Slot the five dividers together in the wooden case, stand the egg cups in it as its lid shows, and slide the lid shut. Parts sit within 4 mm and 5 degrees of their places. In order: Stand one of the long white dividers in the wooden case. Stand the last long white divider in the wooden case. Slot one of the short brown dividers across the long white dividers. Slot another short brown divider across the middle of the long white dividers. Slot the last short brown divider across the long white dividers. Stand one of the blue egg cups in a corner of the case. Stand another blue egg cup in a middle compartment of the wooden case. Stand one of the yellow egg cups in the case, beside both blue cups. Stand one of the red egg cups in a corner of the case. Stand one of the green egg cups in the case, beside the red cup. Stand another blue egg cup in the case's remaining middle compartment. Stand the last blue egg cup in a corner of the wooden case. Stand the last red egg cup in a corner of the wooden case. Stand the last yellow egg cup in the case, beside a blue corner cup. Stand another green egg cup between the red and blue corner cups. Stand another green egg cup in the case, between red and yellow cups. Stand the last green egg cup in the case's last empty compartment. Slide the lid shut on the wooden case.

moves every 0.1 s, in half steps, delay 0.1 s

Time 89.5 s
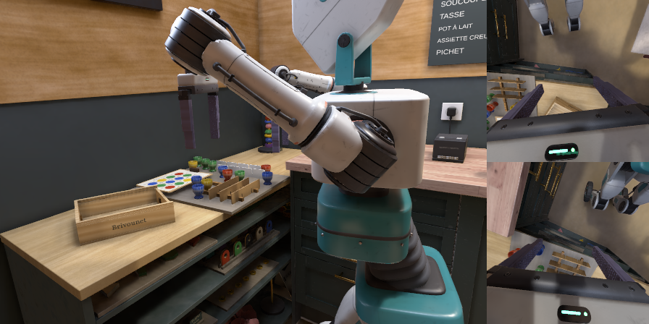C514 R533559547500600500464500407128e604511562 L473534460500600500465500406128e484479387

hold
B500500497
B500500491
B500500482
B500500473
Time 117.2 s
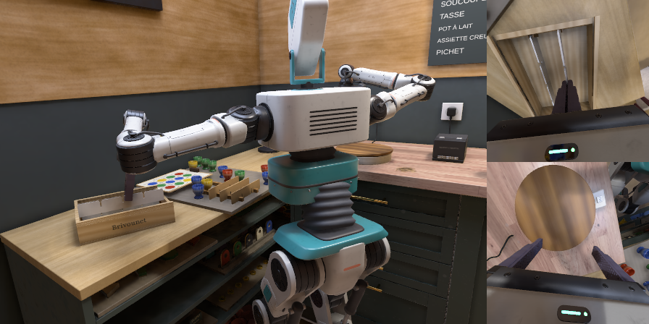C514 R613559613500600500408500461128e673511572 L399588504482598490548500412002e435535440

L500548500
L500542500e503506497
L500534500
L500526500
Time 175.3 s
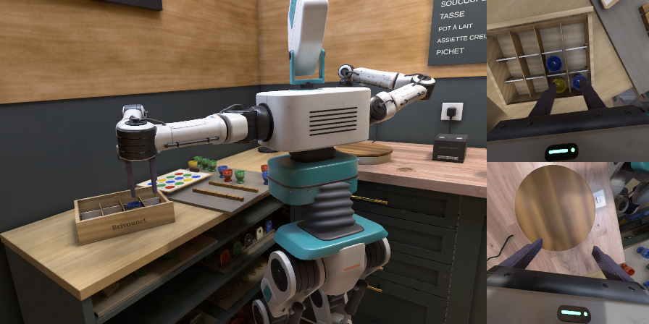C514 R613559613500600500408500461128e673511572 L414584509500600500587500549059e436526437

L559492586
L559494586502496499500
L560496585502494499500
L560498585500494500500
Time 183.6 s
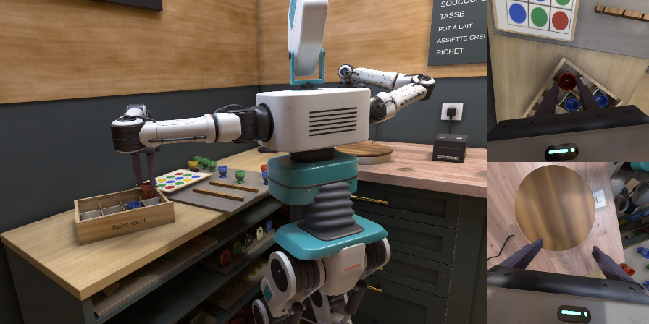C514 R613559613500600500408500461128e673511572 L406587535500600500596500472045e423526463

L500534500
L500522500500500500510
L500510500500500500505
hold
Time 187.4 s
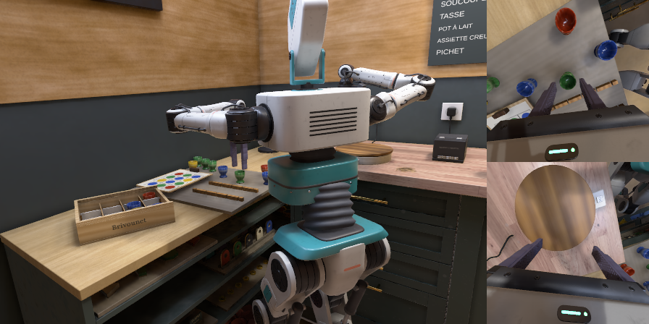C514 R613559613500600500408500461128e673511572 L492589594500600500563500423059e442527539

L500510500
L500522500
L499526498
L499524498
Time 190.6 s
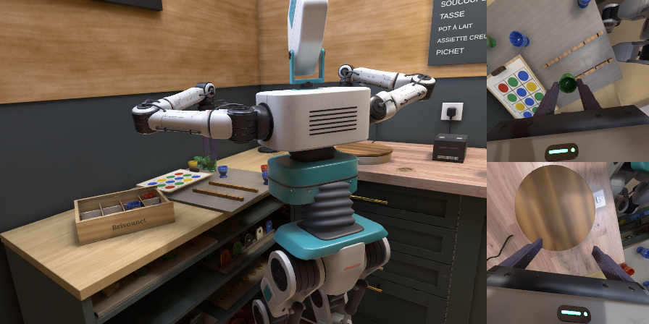C514 R613559613500600500408500461128e673510572 L461570566500600501558501418047e423521507

L424498428498506501500
L423502426
L422504427499504498500
L423504429500506500500
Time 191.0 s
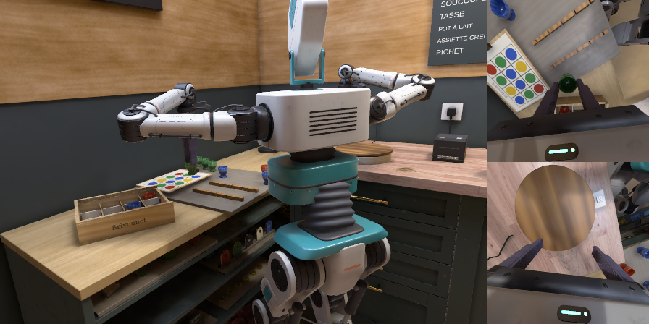C514 R613559613500600500408500461128e673511572 L444570550500600500554500416047e420523484

L423504429498506501500
L423506426498506501500
L424508428498506501500
L432510437498506501500
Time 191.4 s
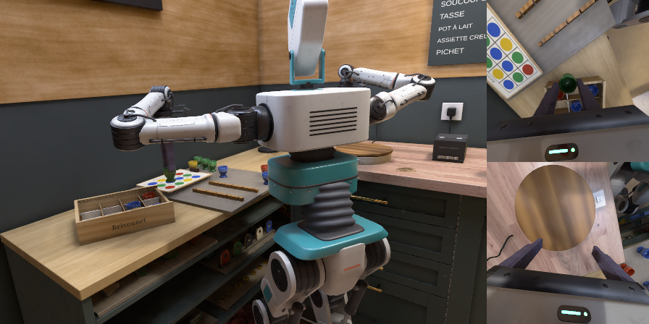C514 R613559613500600500408500461128e673511572 L427571533501600500550500414047e423525463

L443514446
L460520461
L474524475
L487516490
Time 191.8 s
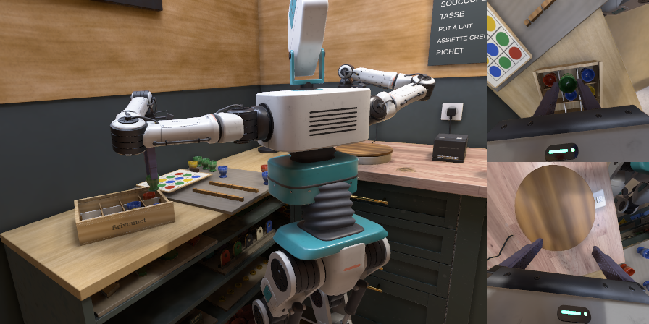C514 R613559613500600500408500461128e673511572 L416575523500600500548500412047e428525451

L496506498
hold
hold
hold
L500518500
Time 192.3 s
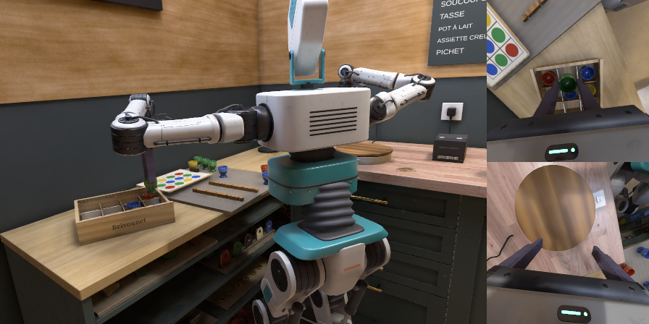C514 R613559613500600500408500461128e673511572 L414577522500600500548500412047e428525450

L502538499
L502552499
L500558500503502500500
L500556500
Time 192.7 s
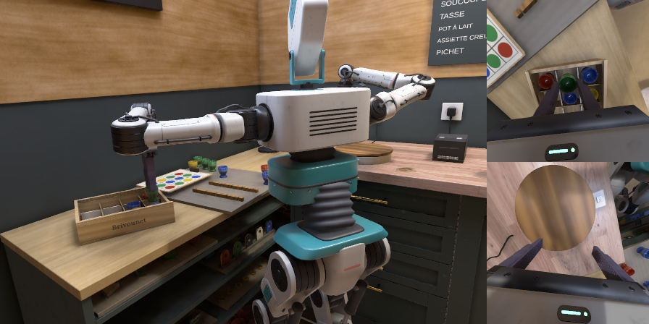C514 R613559613500600500408500461128e673511572 L415586522500600500548500412047e429525449

L500548500500500500500
L500536500
L500522500500500500510
L500510500500500500506
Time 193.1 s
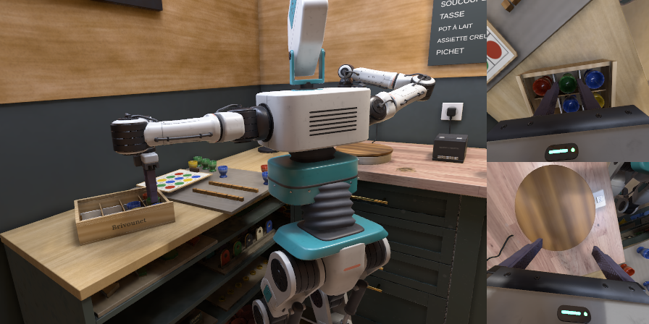C514 R613559613500600500408500461128e673511572 L414596522500600500548500412047e429525448

hold
hold
hold
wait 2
L500480500
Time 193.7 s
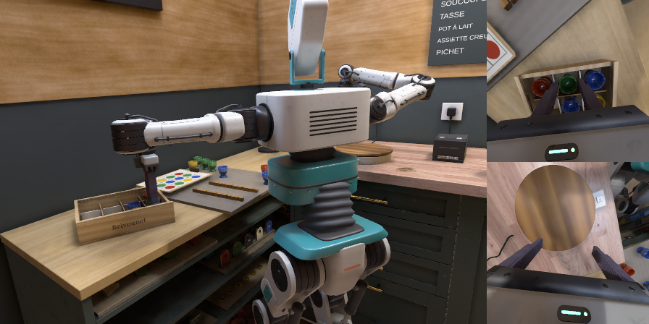C514 R613559613500600500408500461128e673511572 L414596522500600500548500412053e429525448

L503460503500500500507
L516448526
L529444551
L542458572500502500500
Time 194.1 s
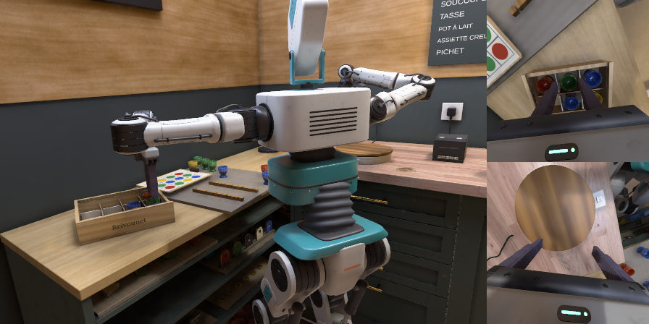C514 R613559613500600500408500461128e673511572 L416589524500600500548500412053e428525450

L549476584
Re498500501 L551488590500502500500e473498590
L551492590500502500500
L551492590500502500500
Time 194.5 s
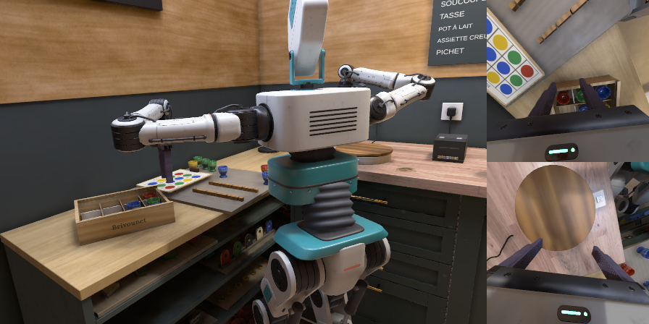C514 R613559613500600500408500461128e673511572 L426582542500600500547500412060e422526468

L553496589502502499500
L553498589502502499500
L553498589500502500500
L553500592501502502500
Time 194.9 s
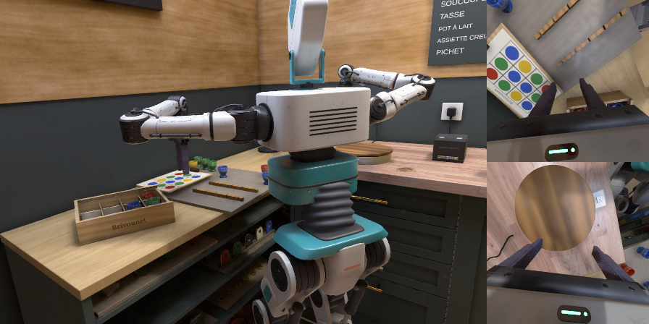C514 R613559613500600500408500461128e673511572 L438581562500600500545500411060e420525490

L553500592503502500500
L553502589502504499500e528492594
L553504589
L551504590503502500500
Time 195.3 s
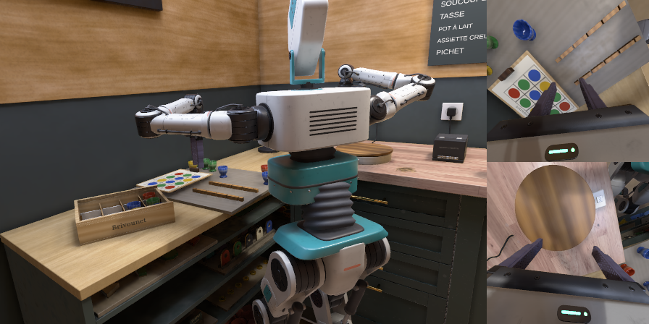C514 R613559613500600500408500461128e673511572 L450581582500600499544499410060e425524512

L551506590503502500500
L551508590
L552510587501502502500
L545512577501504502500
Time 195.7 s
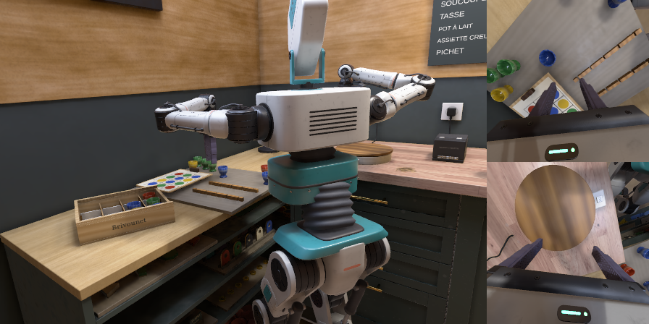C514 R613559613500600500408500461128e673511572 L462582602500600500543499410060e436524532

L535516564
L523522546
L516526528
L507518512
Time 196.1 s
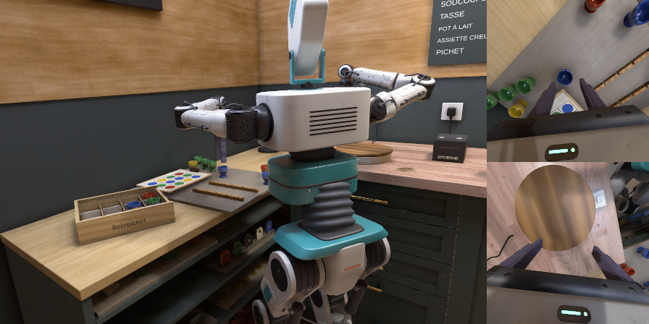C514 R613559613500600500408500461128e673511572 L471586616500600499541499409060e449525545

L501508504
hold
hold
hold
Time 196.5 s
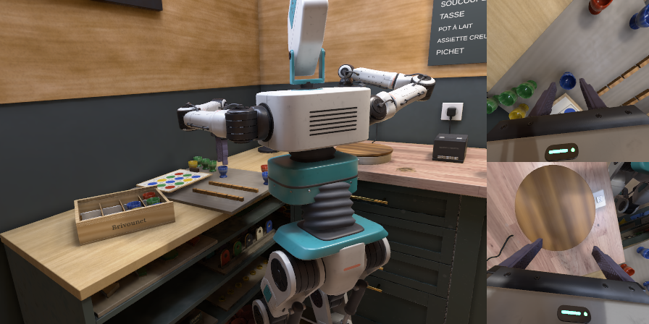C514 R613559613500600500408500461128e673511572 L472589618500600500541500409060e450526546

L500512500
L498524501
L498526501
L500522500
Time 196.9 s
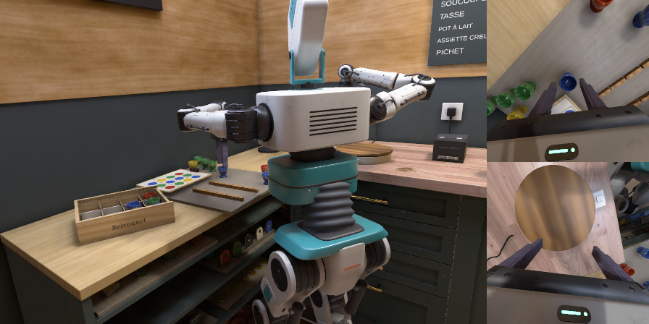C514 R613559613500600500408500461128e673511572 L471592618500600500541500409060e450527546

L500514500
hold
L500500500
L502500499500500500460
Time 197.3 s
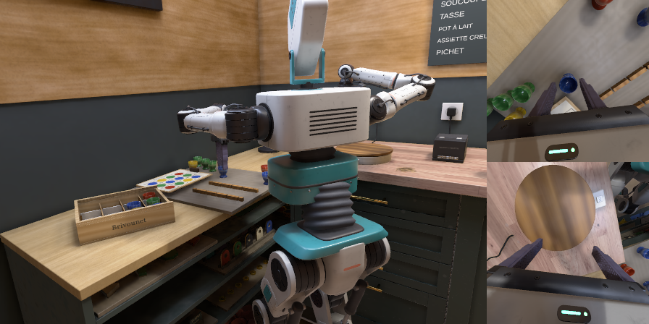C514 R613559613500600500408500461128e673511572 L471594618500600500541500409060e450529546

L500500500500500500460
L500500500500500500460
hold
L500500500500500500460
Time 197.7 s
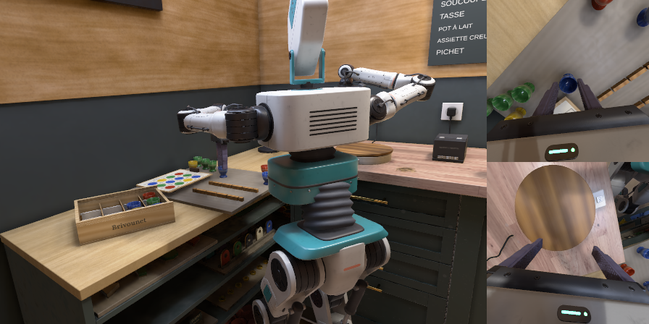C514 R613559613500600500408500461128e673511572 L471594618500600500541500409046e450529546

L500500500500500500490
L500500500500500500490
L500500500500500500490
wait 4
L500480500
L500454500
L500426500
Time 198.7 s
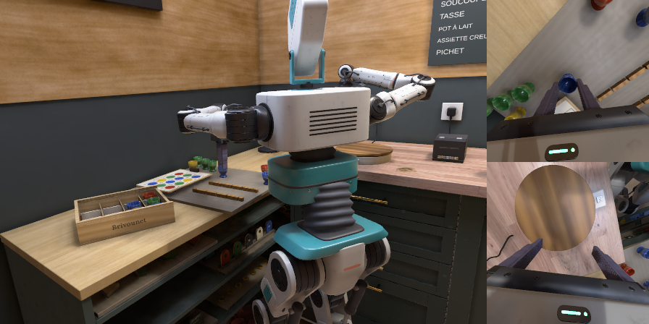C514 R613559613500600500408500461128e673511572 L471593618500600500541500409046e450528546

L495410494
L475422466
L452446436
L439468420499498498500
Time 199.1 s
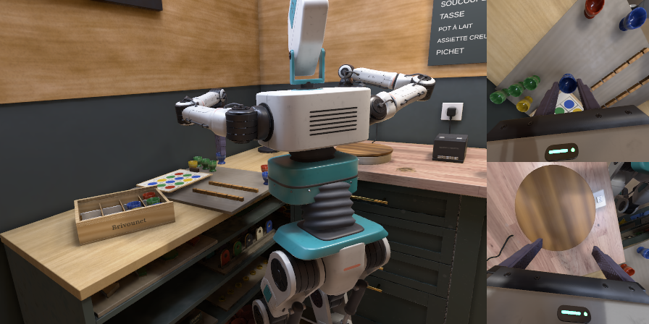C514 R613559613500600500408500461128e673511572 L469576615499600500541501409046e447520544

L437484417
L437492415499498498500
L436494413499498498500
L434496414497498500500
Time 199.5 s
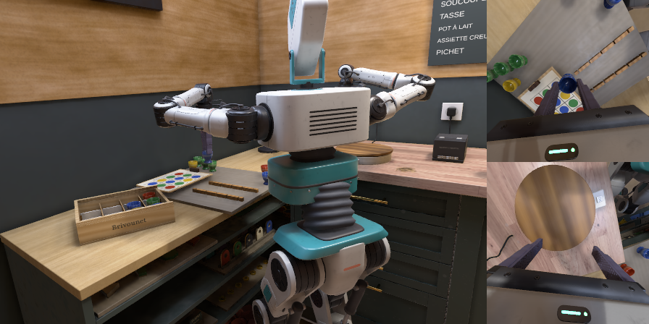C514 R613559613500600500408500461128e673511572 L455571597500600501542501409046e433520527

L434498414497498500500
L437498415
L437496415500498500500
L434498414
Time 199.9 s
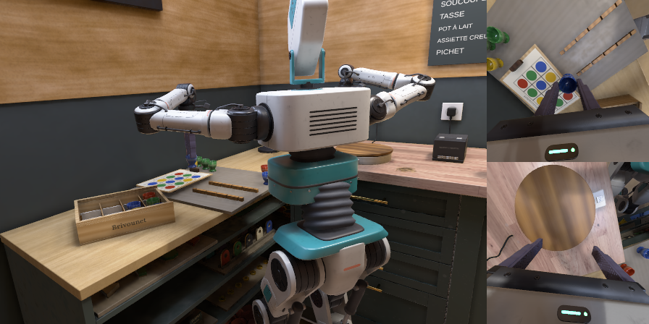C514 R613559613500600500408500461128e673511572 L440570578500600501543500410046e423521507

L434498414497498500500
L435500416
L435500416498498501500
L437500415
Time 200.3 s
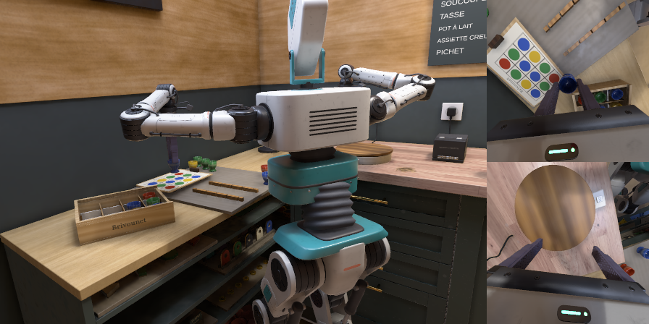C514 R613559613500600500408500461128e673511572 L426570559501600500544500410046e420523487

L437502415500498500500
L435504416
L435504416498498501500
L435504416
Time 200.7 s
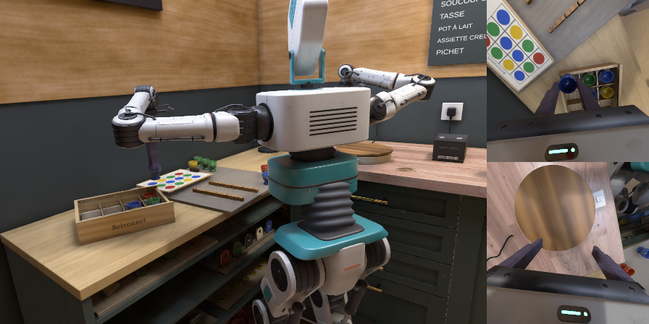C514 R613559613500600500408500461128e673511572 L411570540500600501545501411046e422524468

L435504416498498501500
L435506416
L437506417500498500500
L444508427500496500500e515506464
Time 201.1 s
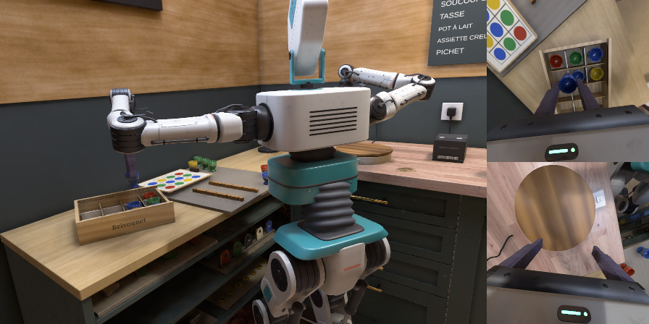C514 R613559613500600500408500461128e673511572 L397572521500600500547500411046e426525455

L453512437e511508473
L466520456e507504481
L478524474e504500486
L489516486e502500493
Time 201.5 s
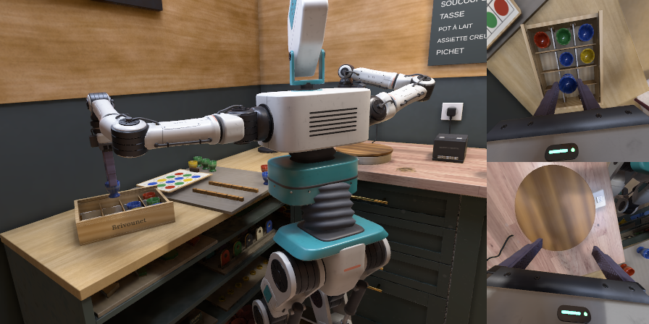C514 R613558613500600500408500461128e673511572 L386575507500600501548500412046e429526448

L497506497e502500499
Le499500498
hold
hold
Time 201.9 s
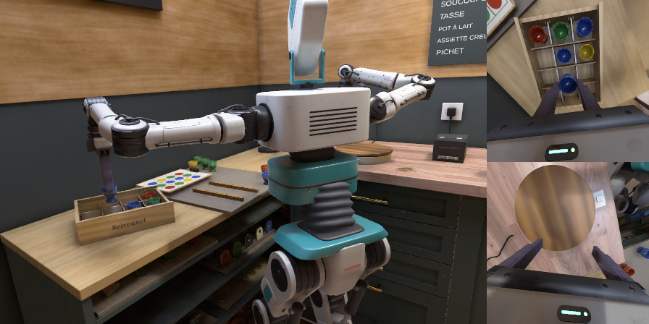C514 R613559613500600500408500461128e673511572 L385577505500600500548500412046e430526447

hold
L500518500
L500536500
L500550500
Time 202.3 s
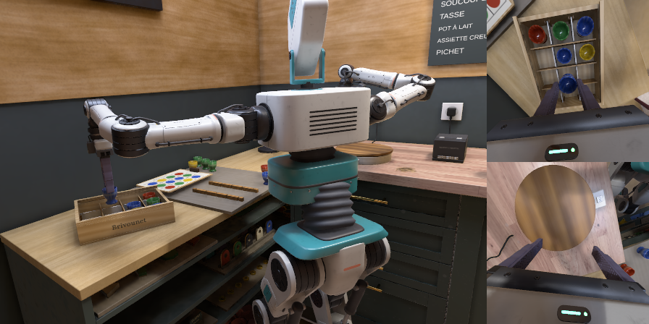C514 R613559613500600500408500461128e673511572 L385580505500600500548500412046e430526447

L501558502
L501558502500500500500
L500550500
L500534500
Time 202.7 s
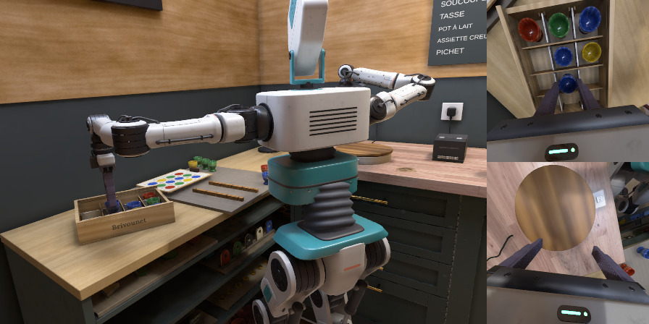C514 R613559613500600500408500461128e673511572 L385592506500600500548500412046e431526446

L500520500500500500510
L500510500500500500506
hold
hold
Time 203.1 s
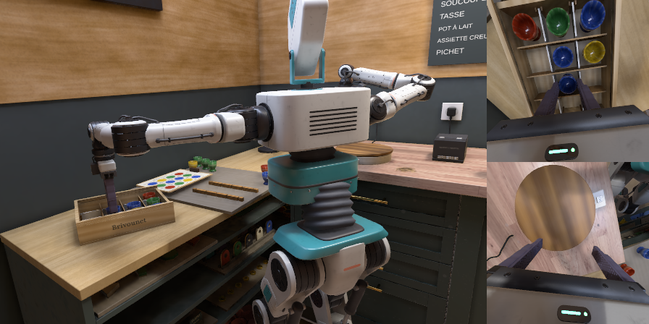C514 R613559613500600500408500461128e673511572 L385596506500600500548500412046e431526446

hold
hold
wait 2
L500480500
L504460502500500500508
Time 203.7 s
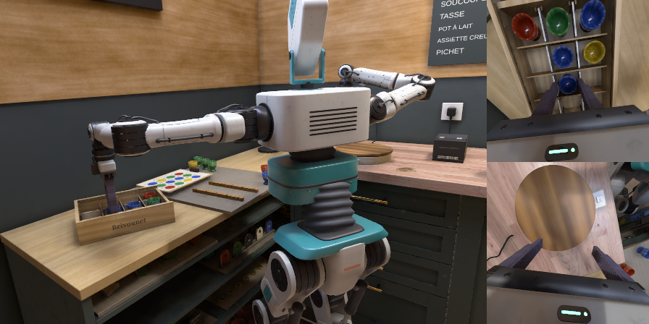C514 R613559613500600500408500461128e673511572 L385596506500600500548500412052e431526446

L524448514e500504497
L550446529e499506498
L570460541500494500500e497502500
L584478548500488500500e495500504
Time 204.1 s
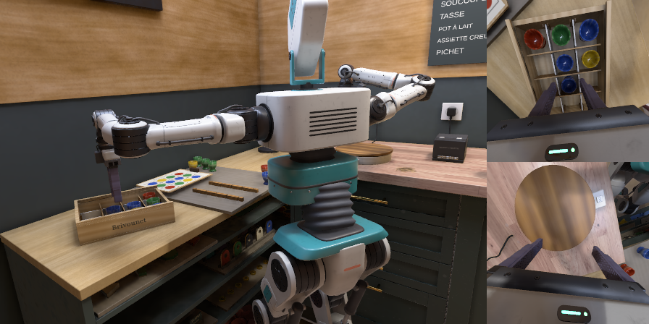C514 R613559613500600500408500461128e673511572 L390586509500600500548500412060e431526446

L589488551499488498500e492500512
L590494552500490497500e490500519
L590496552502492499500
L589496551502492499500
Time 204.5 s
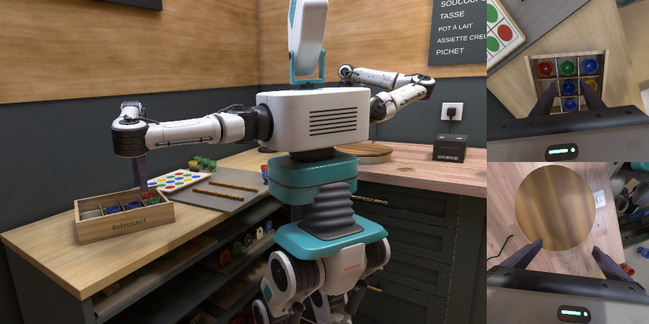C514 R613559613500600500408500461128e673511572 L410582520500600500555500417060e429526448

L589496551500492497500
L590498552500492497500
L589498551499492498500
L589498551500492500500
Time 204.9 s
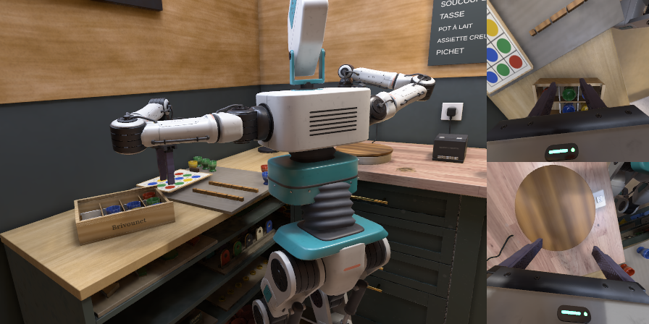C514 R613559613500600500408500461128e673511572 L430581531500600500560500420060e425526457

L590498552502490499500
L590498552500490497500e485490582
L589500551500492497500e489488590
L589500551502492499500e494490593
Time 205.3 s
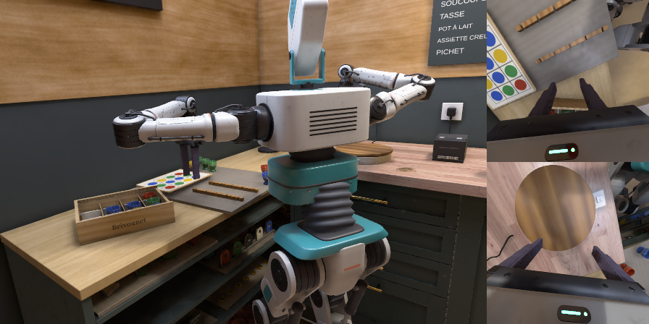C514 R613559613500600500408500461128e673511572 L450581542500600499566500424060e421524475

L589502551502492499500e501492598
L587500552502492499500e511492608
L589502551502490499500e520494608
L590504552502490499500e528490606
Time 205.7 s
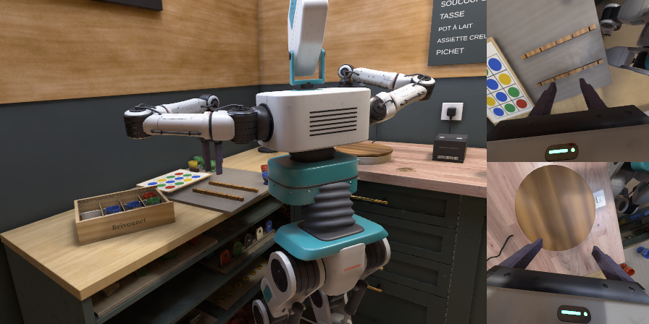C514 R613558613500600500408500461128e673511572 L470581554500600500570500429060e421522498

L590504552502492499500
L589502551502492499500
L589504551502492499500
L589506551499492498500
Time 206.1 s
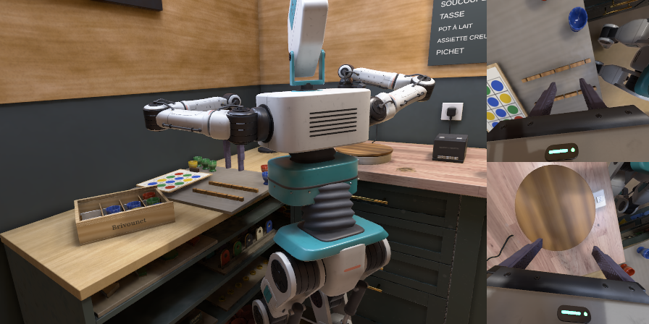C514 R613559613500600500408500461128e673511572 L490582565499600500575500434060e430520522

L589508551499490498500
L585508549502490499500
L574510542503492500500
L561514535502494499500
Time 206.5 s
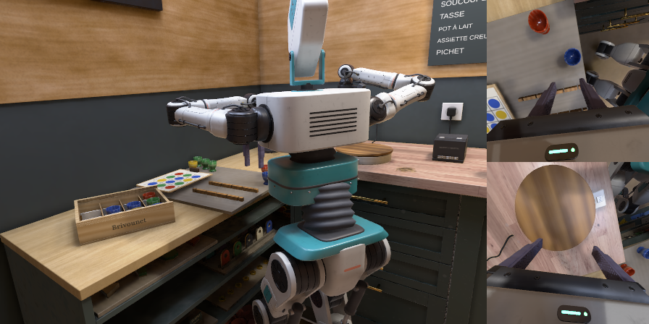C514 R613559613500600500408500461128e673511572 L510583576500600499580500439060e444520541

L543522527
L527526517
L514518507
hold
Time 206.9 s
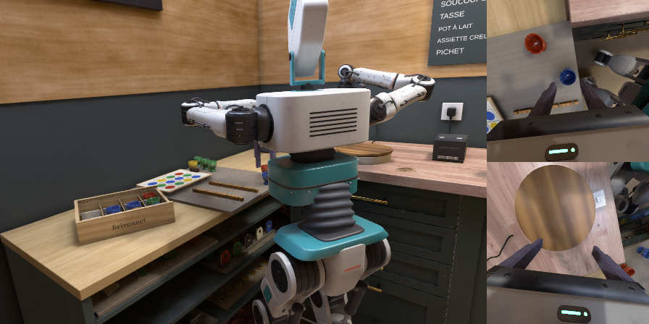C514 R613559613500600500408500461128e673511572 L521588582500600499581499442060e454522549

hold
L498500501
hold
hold
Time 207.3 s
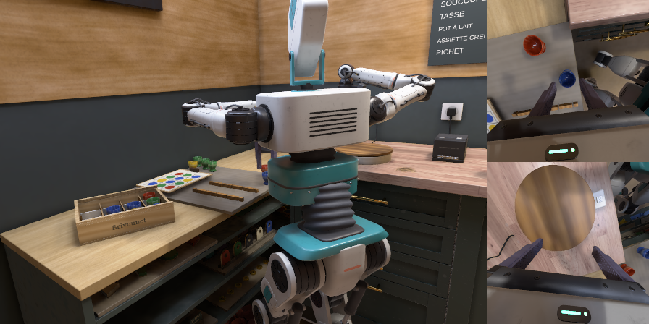C514 R613559613500600500408500461128e673511572 L521589583500600500581500442060e454523549

hold
hold
hold
L500500497
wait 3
L502512499
